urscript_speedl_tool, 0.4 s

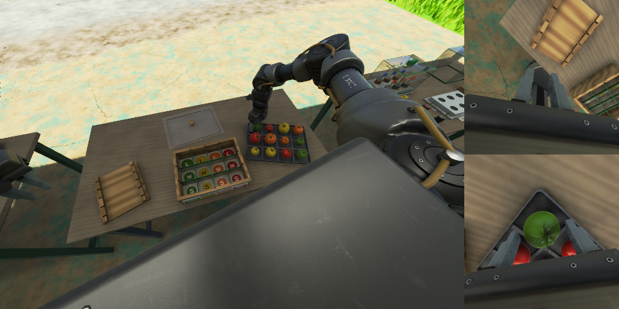R 133 662 582, 0 100 0, 65 0 76, 76. L -518 403 125, 0 100 0, 63 0 78, 26. Base. Head -28 59. Camera 710, 0 86 51, 100 0 0

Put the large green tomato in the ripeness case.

speedl(in_tool([0.000, 0.000, 0.000, 0.00, 0.00, 0.00]), a=5) # right
rq_move(132) # right
speedl(in_tool([0.000, 0.000, 0.000, 0.00, 0.00, 0.00]), a=5) # left
rq_move(194) # left
set_base([0.000, 0.000, 0.000])
set_head([0.00, 0.00])
